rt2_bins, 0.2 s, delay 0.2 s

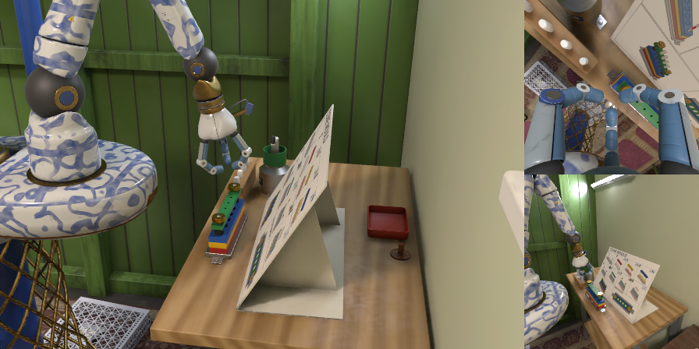R 366 165 121, 20 8 -98, 26 -97 -3, 25, tips 0 -21 133, 17 10 132, -17 10 132. Base. Camera 647 -1020 669, -15 89 -42, 99 17 0

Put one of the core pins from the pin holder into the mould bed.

0 125 161 123 122 116 182 207 128 128 128 128 128 128 128 128 128 128 128 128
